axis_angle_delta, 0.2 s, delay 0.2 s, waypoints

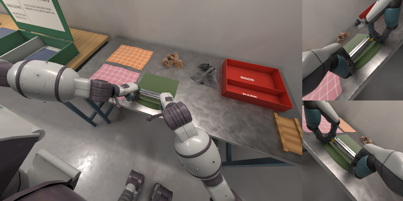R 506 89 27, 12 6 -99, 91 39 14, 0, tips 21 57 150, 29 69 153, 6 65 151. L 494 272 26, 12 -4 -99, -95 27 -13, 0, tips 21 -57 150, 27 -69 154, 5 -66 153. Base. Head 24 57. Camera 197 28 584, 49 22 -84, 41 -91 0

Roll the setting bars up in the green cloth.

right position: 0.4 0.0 1.8; rotation: -0.45 0.89 -0.03 0.6; gripper: 0.0; thumb: 0.0 -0.5 0.3; index: 0.1 0.0 0.1; middle: 0.0 0.0 0.3
left position: 0.4 0.0 2.0; thumb: 0.4 -2.0 -0.9; index: 0.1 2.0 -0.9; middle: 0.1 0.7 -0.3
head: -0.1 0.0
